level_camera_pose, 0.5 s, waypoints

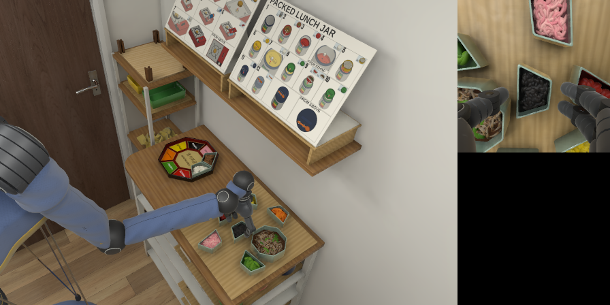R 98 1293 935, 1 100 0, -58 0 81, 76, tips 0 -49 177, 15 50 178, -15 49 178. Base. Camera 1369, 3 69 72, 100 -4 0
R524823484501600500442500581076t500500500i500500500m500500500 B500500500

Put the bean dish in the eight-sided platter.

R525830483500600500442500582041t500522496i500481497m500481498
